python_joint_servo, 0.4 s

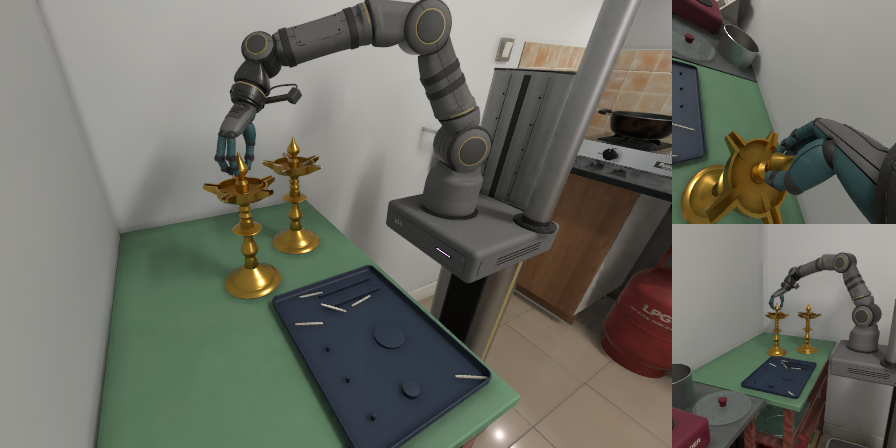R joints 22 24 -1 83 38 58 -74, 547 -97 277, 0 0 -100, 81 58 0, 24, tips 13 22 104, 18 57 105, 4 59 105. Torso joints 576. Base. Camera 664 482 467, -44 -76 -48, -88 48 4
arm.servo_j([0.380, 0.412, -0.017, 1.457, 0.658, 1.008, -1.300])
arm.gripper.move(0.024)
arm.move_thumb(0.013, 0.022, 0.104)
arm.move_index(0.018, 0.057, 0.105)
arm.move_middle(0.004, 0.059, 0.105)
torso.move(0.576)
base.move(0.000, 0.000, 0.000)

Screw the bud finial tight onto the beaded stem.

arm.servo_j([-0.063, 0.229, -0.316, 1.713, 0.085, 0.565, -0.006])
arm.gripper.move(0.009)
arm.move_thumb(0.014, 0.034, 0.101)
arm.move_index(0.017, 0.048, 0.103)
arm.move_middle(0.004, 0.055, 0.104)
